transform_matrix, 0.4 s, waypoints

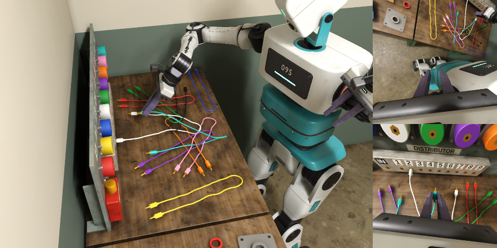R 513 -349 105, 53 -23 -82, -40 -92 0, 14. L 164 221 340, 3 -41 -91, 4 -91 41, 28. Base. Camera 896 659 953, -37 -66 -65, -87 49 0
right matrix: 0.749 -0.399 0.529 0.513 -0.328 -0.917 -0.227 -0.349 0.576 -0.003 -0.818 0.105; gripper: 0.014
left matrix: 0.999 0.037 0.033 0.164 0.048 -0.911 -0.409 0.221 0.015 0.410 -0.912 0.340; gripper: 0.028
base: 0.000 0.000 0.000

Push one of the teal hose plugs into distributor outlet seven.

right matrix: 0.775 -0.305 0.554 0.513 -0.250 -0.952 -0.174 -0.454 0.581 -0.004 -0.814 0.098; gripper: 0.000
left matrix: 0.999 0.038 0.034 0.164 0.048 -0.912 -0.408 0.221 0.016 0.409 -0.912 0.339; gripper: 0.029
